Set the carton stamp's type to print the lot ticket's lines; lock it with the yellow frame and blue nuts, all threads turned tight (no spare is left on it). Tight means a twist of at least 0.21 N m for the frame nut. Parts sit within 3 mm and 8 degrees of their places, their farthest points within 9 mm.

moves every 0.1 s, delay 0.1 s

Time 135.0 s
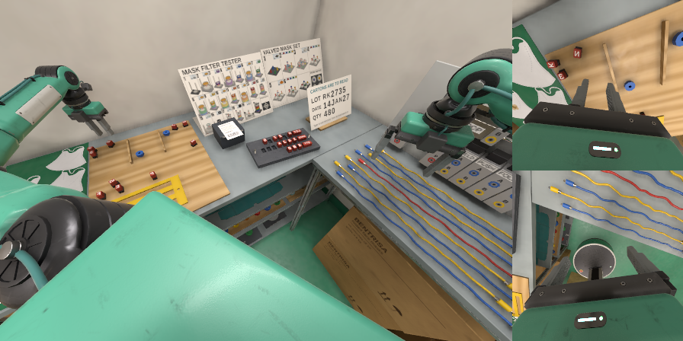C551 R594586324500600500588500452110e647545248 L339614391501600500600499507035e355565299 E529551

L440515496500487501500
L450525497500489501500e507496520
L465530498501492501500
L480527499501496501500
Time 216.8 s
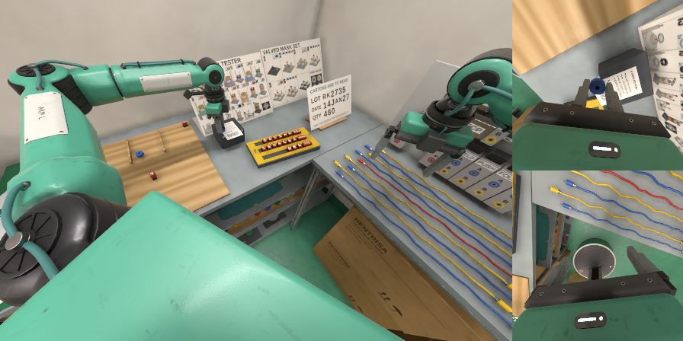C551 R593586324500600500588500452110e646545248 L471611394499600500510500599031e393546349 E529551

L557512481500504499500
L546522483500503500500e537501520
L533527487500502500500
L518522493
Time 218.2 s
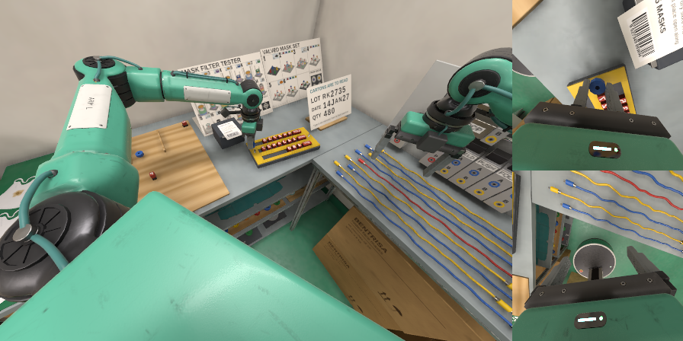C551 R593586324500600500588500452110e646545248 L496624386500600500516500599031e409548358 E529551

hold
hold
L500499499
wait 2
L501499499
L504500498
L505500498
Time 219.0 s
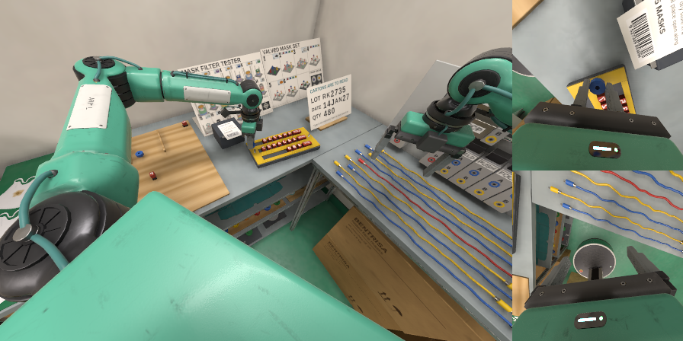C551 R593586324500600500588500452110e646545248 L496624386500600500516500599031e409548358 E529551

L506500498
L506500498
L506501498
L504501498
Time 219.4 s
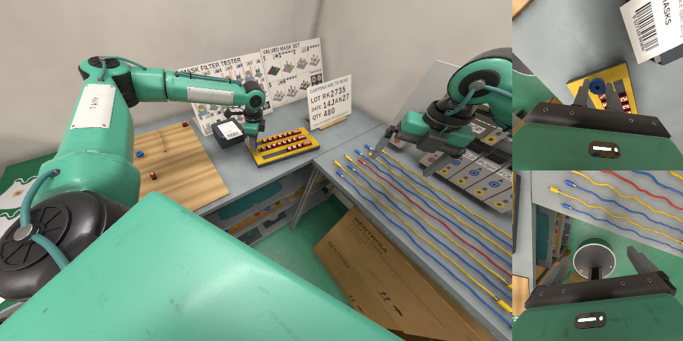C551 R593586324500600500588500452110e646545248 L498624386500600500516500599031e411548359 E529551

L502502498
L500504498
L500505499
L500505499
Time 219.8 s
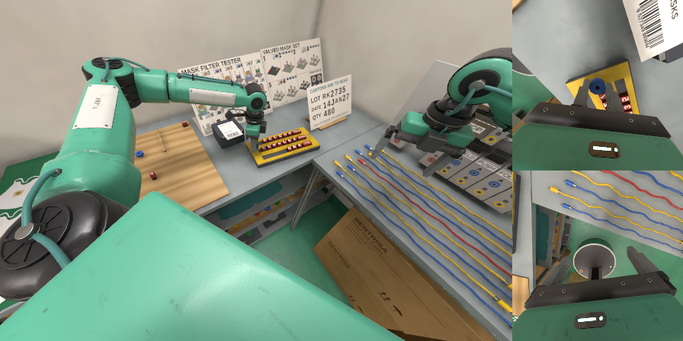C551 R593586324500600500588500452110e646545248 L499626385500600500516500599031e412549359 E529551

L500505499
L500506499
L500505499
L500503499
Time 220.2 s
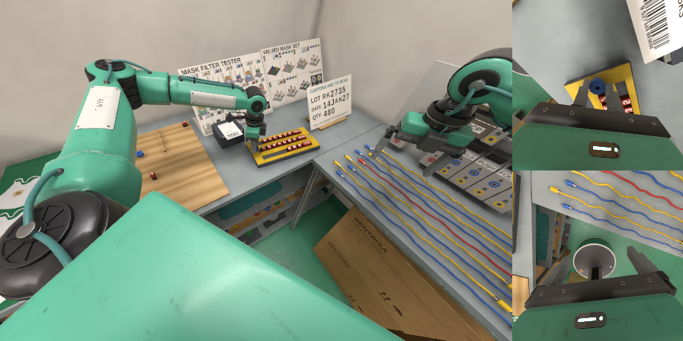C551 R593586324500600500588500452110e646545248 L499629385500600500516500599031e413550359 E529551

L500499499
hold
hold
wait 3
L500499500500515499500
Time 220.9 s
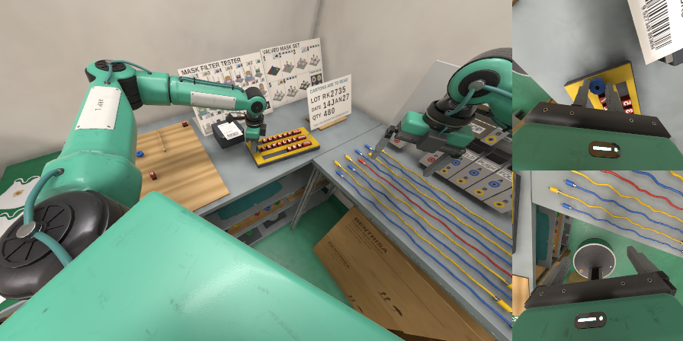C551 R593586324500600500588500452110e646545248 L499629385500600500516500599030e413551359 E529551

L500499500500531499500
L500499500500545499500e503500501
L501499500500554499500
L501499500500559499500
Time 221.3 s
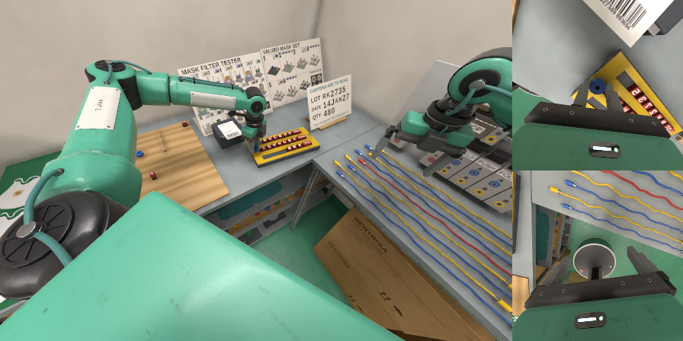C551 R593586324500600500588500452110e646545248 L499629386500600500562500579030e413550359 E529551

L501499500500560499500e502501501
L500499499500560499500
L500499499500560499500
L500499499500560499500e503500501
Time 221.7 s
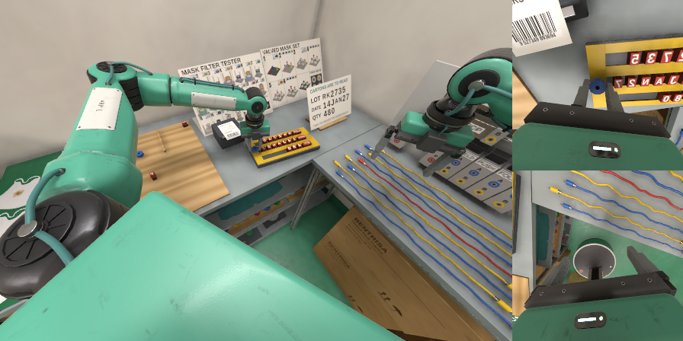C551 R593586324500600500588500452110e646545248 L499629386499600500600501491030e413552359 E529551

L500499499500560498500
L500499499500560498500
L500499499500561498500e500501500
L500499499500561499500
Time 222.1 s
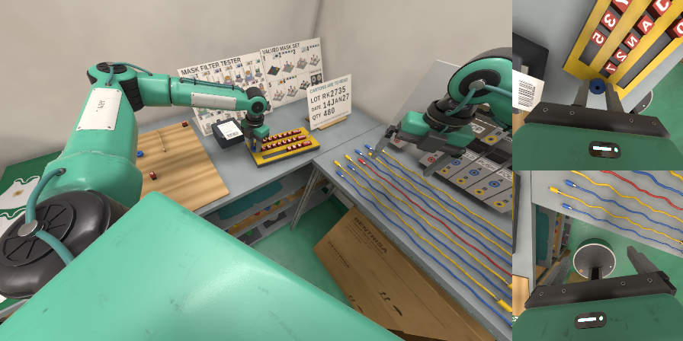C551 R593586324500600500588500452110e646545248 L500629386500600500556500417030e413551359 E529551

L499499499500560499500
L499499499499560499500e503499501
L499499499499560499500
L499499500500560500500
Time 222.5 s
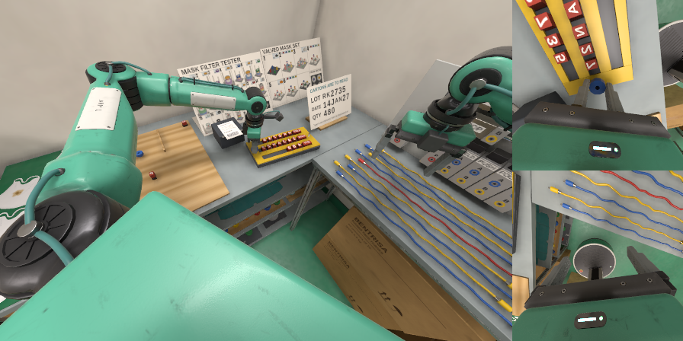C551 R593586324500600500588500452110e646545248 L500629385500600500481500402030e412551359 E529551

L499499500500560500500e502502501
L499499500500560500500
L499499500500560500500e503498501
L499499500500560499500
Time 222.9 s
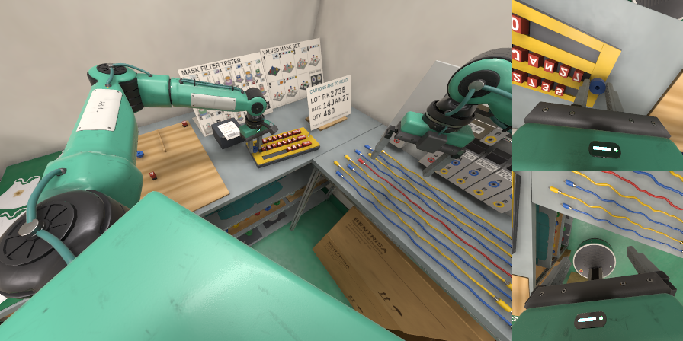C551 R593586324500600500588500452110e646545249 L500629385500600500407500462030e413552359 E529551

L499499500500560499500
L499499500500560499500e503500501
L499499501500559499500
L500499501500550499500
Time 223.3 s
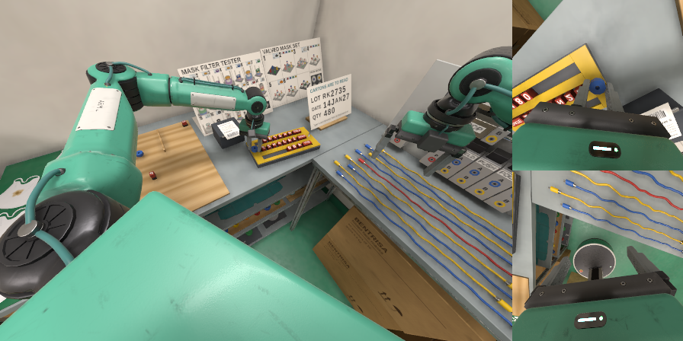C551 R593586324500600500588500452110e646545248 L499629385500600500408500538030e412551359 E529551

L500499501500538499510
L500499500500522499500
L500499500
hold
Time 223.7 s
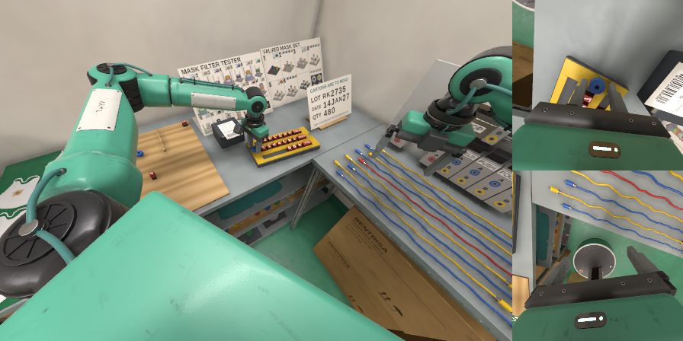C551 R593586324500600500588500452110e646545248 L499629385499600500435500576040e412552359 E529551

hold
hold
hold
L500499499501486500500e503496501
L500498499501470500500
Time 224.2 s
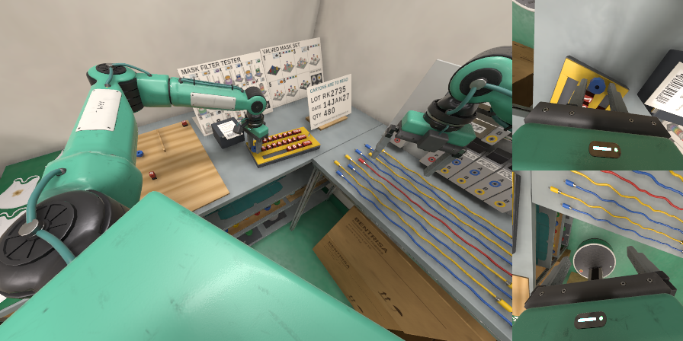C551 R593586324500600500588500452110e646545248 L499629385500600500433500574040e412552359 E529551

L501497498500455500500
L500499498500445500500
L500498499500440501500e503498501
L500498499500439501500
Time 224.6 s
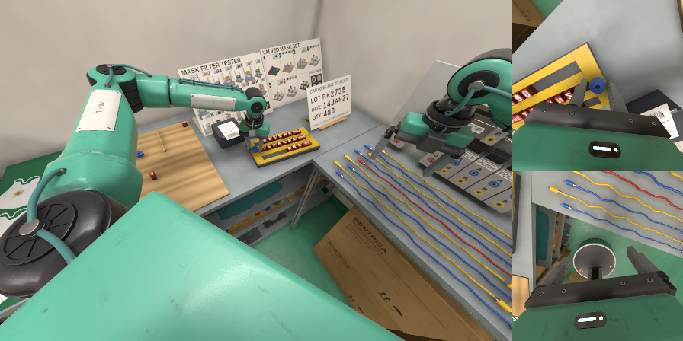C551 R593586324500600500588500452110e646545248 L499629385500600500401500514040e412553359 E529551

L501498499500440501500
L500500498500440501500e502501501
L500499499501440501500
L500498499501439501500e503497501
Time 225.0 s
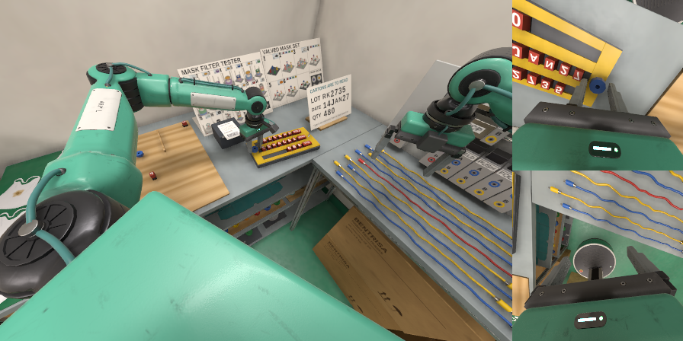C551 R593586324500600500588500452110e646545248 L499629385500600500427500431040e412552359 E529551

L500499498500439500500
L500499499500440500500
L499499499500440501500e503500501
L499499499500439501500
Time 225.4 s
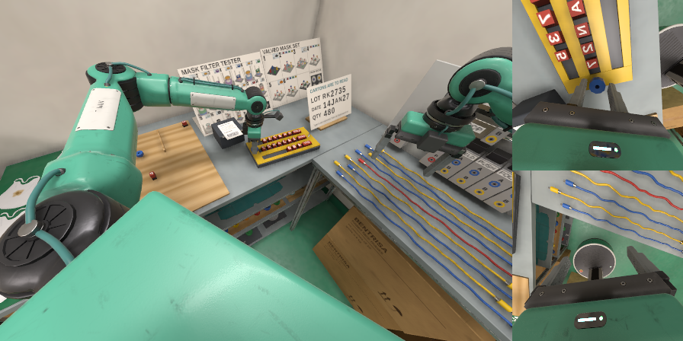C551 R593586324500600500588500452110e646545248 L499629385500600500508500400040e412552359 E529551

L500499499500439500500e503498501
L500499499500440500500
L500499499501440501500
L500499499500440501500e502501501
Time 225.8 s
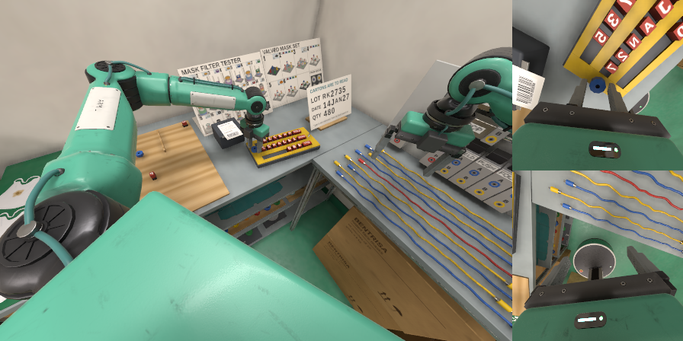C551 R593586324500600500588500452110e646545248 L499629385500600500583500444040e412551359 E529551

L500499499500440500500
L500499499500441500500e503499501
L500499498500449501500
L500498499501461501500
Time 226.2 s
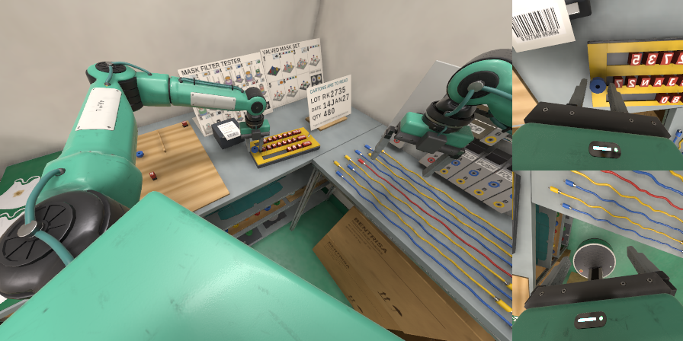C551 R593586324500600500588500452110e646545248 L499629385500600500596500527040e412551359 E529551

L500499499501479500500
L500499499500493500500
hold
hold
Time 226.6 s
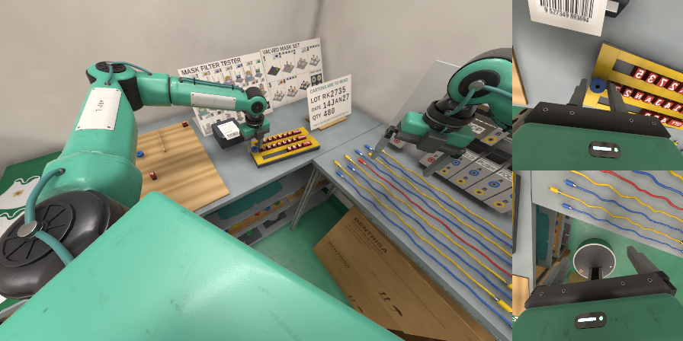C551 R593586324500600500588500452110e646545248 L500629385500600500586500552040e413551359 E529551

L501499498500500500460
L501499497500502500500
L500499498500515499500
L501499498500530499500e503499501
